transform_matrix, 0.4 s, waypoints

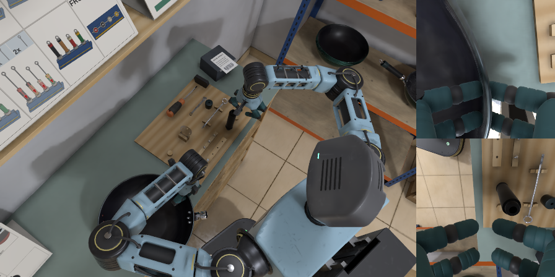R 453 -186 180, 4 -13 -99, 95 32 0, 12, tips 19 -14 109, 19 14 110, -19 14 109, -19 -14 109. L 355 164 63, -1 18 -98, 7 -98 -18, 0, tips 19 5 107, 19 -9 108, -19 -10 108, -19 5 107. Base. Camera 105 348 1090, 32 -34 -88, -60 -80 9
right matrix: -0.315 0.948 0.042 0.453 0.939 0.318 -0.130 -0.186 -0.137 -0.002 -0.991 0.180; gripper: 0.012; thumb: 0.019 -0.014 0.109; index: 0.019 0.014 0.110; middle: -0.019 0.014 0.109; ring: -0.019 -0.014 0.109
left matrix: 0.998 0.065 -0.013 0.355 0.066 -0.982 0.178 0.164 -0.001 -0.178 -0.984 0.063; gripper: 0.000; thumb: 0.019 0.005 0.107; index: 0.019 -0.009 0.108; middle: -0.019 -0.010 0.108; ring: -0.019 0.005 0.107
base: 0.000 0.000 0.000

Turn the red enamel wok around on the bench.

right matrix: -0.315 0.948 0.041 0.453 0.939 0.318 -0.131 -0.186 -0.137 -0.002 -0.991 0.180; gripper: 0.013; index: 0.019 0.015 0.109; ring: -0.019 -0.014 0.110
left matrix: 0.973 0.230 -0.036 0.379 0.232 -0.958 0.169 0.168 0.004 -0.173 -0.985 0.064; thumb: 0.019 -0.001 0.103; index: 0.019 0.000 0.101; middle: -0.019 0.000 0.101; ring: -0.019 -0.003 0.100
base: 0.000 0.001 0.000
